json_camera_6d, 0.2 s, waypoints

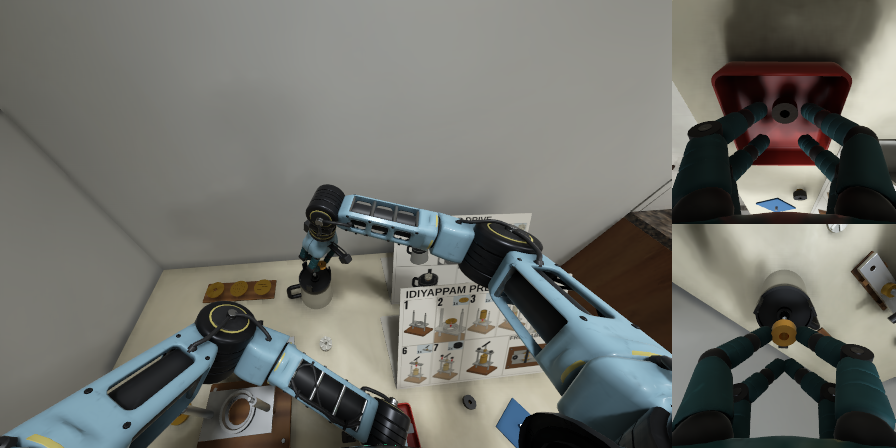R -52 97 618, -15 60 79, -67 53 -52, 18, tips 19 -17 131, 19 17 130, -19 6 130, -19 -5 130. L 125 480 518, 21 67 71, -9 -71 70, 31, tips 18 23 131, 19 -23 131, -19 -23 131, -19 23 131. Base. Head -6 46. Camera 732, 0 -70 -72
{"right": {"position": [-0.052, 0.097, 0.618], "rotation": [0.731, 0.604, -0.319, -0.666, 0.529, -0.525], "gripper": 0.018, "thumb": [0.019, -0.017, 0.131], "index": [0.019, 0.017, 0.130], "middle": [-0.019, 0.006, 0.130], "ring": [-0.019, -0.005, 0.130]}, "left": {"position": [0.125, 0.480, 0.518], "rotation": [-0.974, 0.207, 0.090, -0.087, -0.713, 0.696], "gripper": 0.031, "thumb": [0.018, 0.023, 0.131], "index": [0.019, -0.023, 0.131], "middle": [-0.019, -0.023, 0.131], "ring": [-0.019, 0.023, 0.131]}, "base": [0.000, 0.000, 0.000], "head": [-0.101, 0.798]}

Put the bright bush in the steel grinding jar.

{"right": {"position": [-0.076, 0.114, 0.665], "rotation": [0.695, 0.638, -0.333, -0.704, 0.509, -0.494], "gripper": 0.004, "thumb": [0.019, -0.009, 0.128], "index": [0.019, 0.005, 0.127], "middle": [-0.019, -0.005, 0.125], "ring": [-0.019, 0.005, 0.125]}, "left": {"position": [0.125, 0.480, 0.518], "rotation": [-0.974, 0.206, 0.090, -0.087, -0.713, 0.696], "gripper": 0.031, "thumb": [0.018, 0.024, 0.131], "index": [0.019, -0.024, 0.131], "middle": [-0.019, -0.023, 0.131], "ring": [-0.019, 0.022, 0.131]}, "base": [0.000, 0.000, 0.000], "head": [-0.101, 0.798]}
